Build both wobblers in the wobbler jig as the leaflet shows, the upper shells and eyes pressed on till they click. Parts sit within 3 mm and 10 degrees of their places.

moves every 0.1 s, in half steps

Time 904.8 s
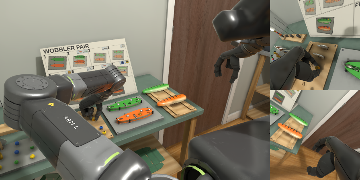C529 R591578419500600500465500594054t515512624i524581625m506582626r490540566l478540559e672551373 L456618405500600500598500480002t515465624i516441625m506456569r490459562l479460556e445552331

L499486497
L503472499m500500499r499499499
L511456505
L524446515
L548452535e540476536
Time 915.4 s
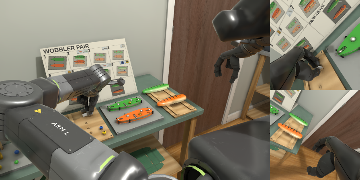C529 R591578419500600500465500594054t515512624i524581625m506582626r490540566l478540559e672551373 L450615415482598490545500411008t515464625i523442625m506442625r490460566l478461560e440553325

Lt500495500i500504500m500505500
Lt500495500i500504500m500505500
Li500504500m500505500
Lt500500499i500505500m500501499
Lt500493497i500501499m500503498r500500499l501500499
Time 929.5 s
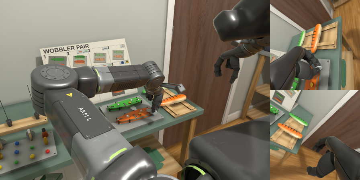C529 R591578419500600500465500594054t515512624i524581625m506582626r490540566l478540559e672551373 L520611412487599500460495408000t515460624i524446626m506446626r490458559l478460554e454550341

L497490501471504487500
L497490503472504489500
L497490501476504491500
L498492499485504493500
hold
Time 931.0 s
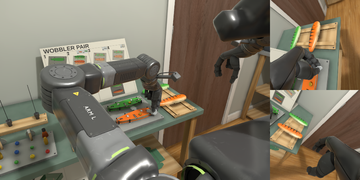C529 R591578419500600500465500594054t515512624i524581625m506582626r490540566l478540559e672551373 L520612412493598482462481409000t515461625i524447626m506447626r490458559l478460554e458551344

L499500502
L500500500
L502500501
L502500501503498499500
L500498500505498498500
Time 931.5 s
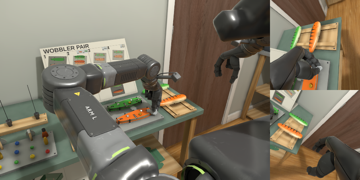C529 R591578419500600500465500594054t515512624i524581625m506582626r490540566l478540559e672551373 L520612413494598483463482409000t515461625i524447626m506447626r490458559l478460554e458552344

L497498497511498494500
L494498493519498491500m500503499e472498476
L495502487527496495500
L498502486533496500500
L502504486529498505500
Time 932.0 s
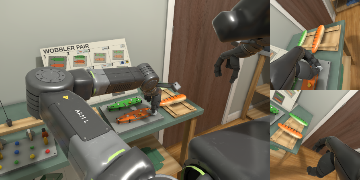C529 R591578419500600500465500594054t515512624i524581625m506582626r490540566l478540559e672551373 L520613412496600505465503406000t515461625i524447626m507447626r490458559l478460554e452551339

L501506487521500507500
L500506491512500508500
L500504496506502507500
L499500497502502505500
hold
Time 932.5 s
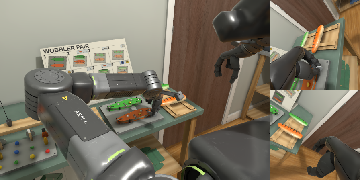C529 R591578419500600500465500594054t515512624i524581625m506582626r490540566l478540559e672551373 L520614411491599513463508407000t515461625i524447626m507447626r490458559l478460554e451552338

L499498497
hold
hold
Lt501494498i499503499
Lt500498500i500501500m500501500
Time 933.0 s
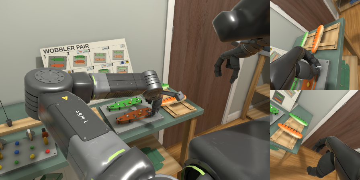C529 R591578419500600500465500594054t515512624i524581625m506582626r490540566l478540559e672551373 L520614411491599512463508407000t515461625i524447626m507447626r490458559l478460554e452552338

Lt500501500i500499500m500499500
Lt500501500i500499500m500498500
Lt500502500i500498500m500498500
Lt500502500i500497500m500497500
Lt500506500i500493500m500493500r500500501l500500501
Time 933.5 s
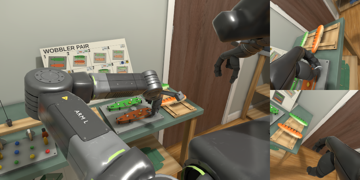C529 R591578419500600500465500594054t515512624i524581625m506582626r490540566l478540559e672551373 L520614411491599512463508407005t515464625i524444626m507444626r490458559l478460554e452552338

Lt500504499m500493499r500500503l500501502
Li499496499m500493499r500500504l500501504
Ll501501504
Lr500500502l501500503
Lt500499500r500500502
Li500501500m499499501r500500502l500500501
hold
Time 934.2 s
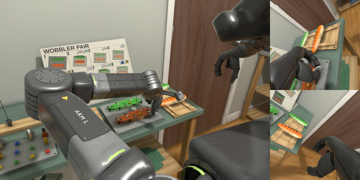C529 R591578419500600500465500594054t515512624i524581625m506582626r490540566l478540559e672551373 L520614411491599512463508407013t515466624i523440625m506438625r490459565l479461559e452552338

Lr500501501l500500501
Lr500501501
L498496499499500497500m500500501
L498488499495500496500m501500501
L496478498492500494500m501500501r500500501
L498468499488500492500m501501500
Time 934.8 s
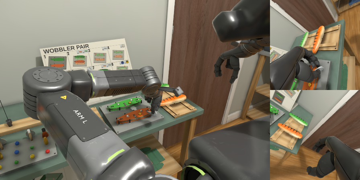C529 R591578419500600500465500594054t515512624i524581625m506582626r490540566l478540559e672551373 L520611411494599508464505407012t515466624i523440625m506438626r490459566l478461560e451551338

L498468499487500490500
L497470501487500490500e502486496
L497476501490502493500
hold
L500498496498500499500
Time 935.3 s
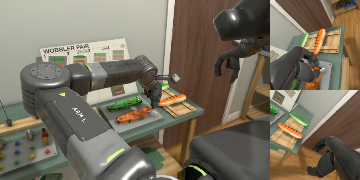C529 R591578419500600500465500594054t515512624i524581625m506582626r490540566l478540559e672551373 L520606412500600500463500407012t515466624i523440625m507439626r490459566l479461560e452548337

hold
L499498497
Li500499500
Lt500505502i500493502m499504497
Lt500519503i499478503m498514485
Lt500534501i497465501m499519466
Lt500539498i494463497m501513457
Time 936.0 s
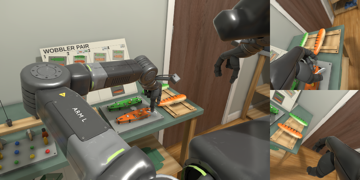C529 R591578419500600500465500594054t515512624i524581625m506582626r490540566l478540559e672551373 L520606411500600500463499407040t515490627i522413628m505457601r490459566l479461560e452548337

Lt500529496i493475495m501503465
hold
hold
hold
Lt500501500
hold
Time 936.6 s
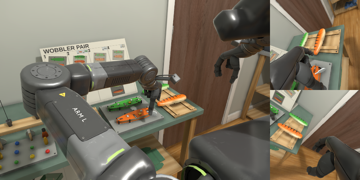C529 R591578419500600500465500594054t515512624i524581625m506582626r490540566l478540559e672551373 L520606411500600500463499407071t515512623i516395623m506456575r490459566l479461560e452548337

hold
hold
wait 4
L494488499501496498500t500496501i499512502
L489478504501488498500t500491501i499517499
L481480507500468500500t500489501i500518494
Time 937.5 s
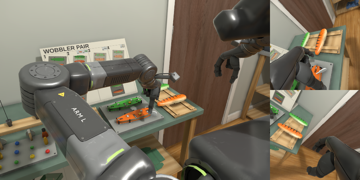C529 R591578419500600500465500594054t515512624i524581625m506582626r490540566l478540559e672551373 L519605412501600500467500406063t515508624i515405625m506456575r490459566l479461560e451547337

L477488511499450502500t500488500i500514487
L472494513500440500500t500489495i501512485e522474510
L468496516502434501500t500488489i501510490
L468496516502432501500t501488483i502509495
L468498516500432500500t501490486i501502499
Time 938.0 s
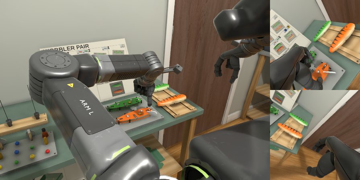C529 R591578419500600500465500594054t515512624i524581625m506582626r490540566l478540559e672551373 L512603416500600500519500402033t516488615i516426608m506456575r490459566l479461560e457542340

L468498516500432500500t501489492i500503500e540488527
L468500516499434502500t499500500i500503499m500500499r500500499e545486527
L469500514499434502500t499499500i500505499m500500497r500500497l500500497
L469502514500434500500t500497499i500501500m501500500r500501500l501500500
L472508513500434500500t500497498i500501500
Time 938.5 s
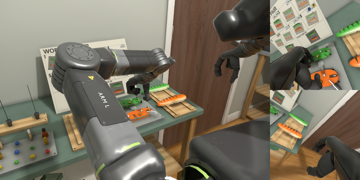C529 R591578419500600500465500594054t515512624i524581625m506582626r490540566l478540559e672551373 L504603420500600500568499427024t516482608i517431607m506456573r490459565l478461558e467540346

L474514514500432500500t501496498i500502499m500500498r500500499l500500499
L480520510499434502500t501498500i500499500m499500500r500500501l500500501e552524535
L484528506499434502500e556526535
L490530502502434501500m500500502
L494532499500434500500
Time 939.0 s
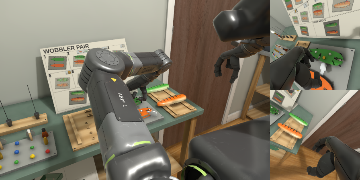C529 R591578419500600500465500594054t515512624i524581625m506582626r490540566l478540559e672551373 L499610424501600500599499485020t517477607i517430607m506456574r490460566l479461560e480547355

L496532498500436500500
L499530497500444500500e544564529
L501524498500458500500e531560519
L500520496499474502500e524542511
L499508497
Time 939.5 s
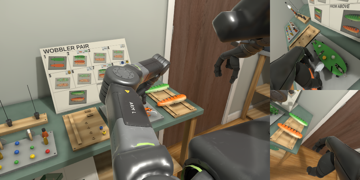C529 R591578419500600500465500594054t515512624i524581625m506582626r490540566l478540559e672551373 L499617424500600500596500529020t517477607i517429607m506456574r490460566l479461560e489560360

L499502497500498500500
hold
L499498497
hold
L499502497502502501500
L498512499502506501500
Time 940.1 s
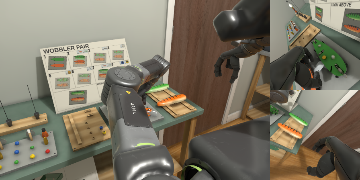C529 R591578419500600500465500594054t515512624i524581625m506582626r490540566l478540559e672551373 L499618424500600500596500529020t517477607i517429607m506456574r490460566l479461560e489560361

L497520501500506500500e499524502
L497518501e500526500
L498512499e502520501
L499504497
hold
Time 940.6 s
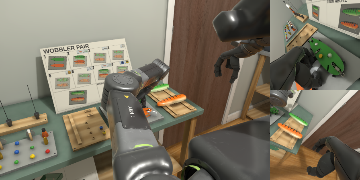C529 R591578419500600500465500594054t515512624i524581625m506582626r490540566l478540559e672551373 L498622424500600500596500527019t517477607i517429607m506456574r490460566l479461560e489564361

hold
hold
Lt500497500i500502501
Lt500495500i500504501
hold
Li500505500
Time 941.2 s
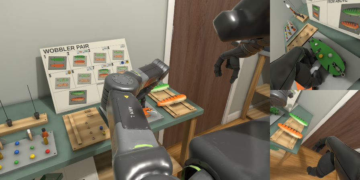C529 R591578419500600500465500594054t515512624i524581625m506582626r490540566l478540559e672551373 L498622424500600500596500527013t517473607i517433608m506456574r490460566l479461560e489564361

Li501505500
Li500502500
Lt500500499m500500499r500499499l500500499
Lt500498498i500503498m500500497r500500497l500500497
hold
